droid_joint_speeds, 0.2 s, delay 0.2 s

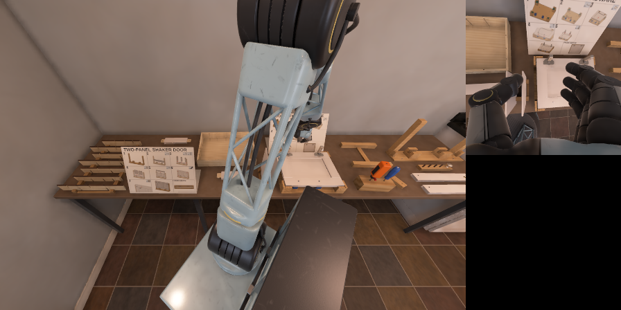R joints 82 10 -11 130 63 16 -1, 104 -607 356, 21 -53 -82, -87 -49 10, 79, tips 0 -52 176, 30 50 178, 0 50 178, -30 50 178. Torso joints 563. Base. Head -56 47. Camera -15 137 934, 38 -56 -73, -83 -56 0

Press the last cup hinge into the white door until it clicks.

done
